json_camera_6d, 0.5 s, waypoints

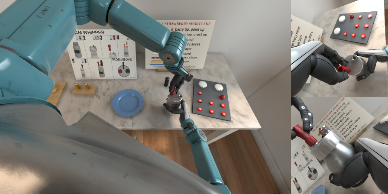R 118 22 646, -85 -42 31, 52 -71 47, 33, tips 15 21 122, 20 74 124, 4 64 123. L 125 -38 542, -19 70 69, -70 40 -60, 13, tips 15 -32 124, 25 -59 126, 6 -61 125. Base. Head 30 57. Camera 638, 0 -54 -84
{"right": {"position": [0.118, 0.022, 0.646], "rotation": [-0.029, -0.563, -0.826, 0.522, -0.713, 0.467], "gripper": 0.033, "thumb": [0.015, 0.021, 0.122], "index": [0.020, 0.074, 0.124], "middle": [0.004, 0.064, 0.123]}, "left": {"position": [0.125, -0.038, 0.542], "rotation": [0.690, 0.596, -0.411, -0.698, 0.398, -0.596], "gripper": 0.013, "thumb": [0.015, -0.032, 0.124], "index": [0.025, -0.059, 0.126], "middle": [0.006, -0.061, 0.125]}, "base": [0.000, 0.000, 0.000], "head": [0.525, 0.996]}

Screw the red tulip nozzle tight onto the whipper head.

{"right": {"position": [0.117, 0.022, 0.647], "rotation": [-0.029, -0.564, -0.825, 0.522, -0.713, 0.468], "gripper": 0.018, "thumb": [0.018, 0.052, 0.114], "index": [0.021, 0.058, 0.121], "middle": [0.004, 0.050, 0.117]}, "left": {"position": [0.125, -0.038, 0.542], "rotation": [-0.289, 0.802, -0.523, -0.921, -0.382, -0.077], "gripper": 0.000, "thumb": [0.017, -0.048, 0.119], "index": [0.023, -0.050, 0.123], "middle": [0.006, -0.054, 0.122]}, "base": [0.000, 0.000, 0.000], "head": [0.524, 0.996]}
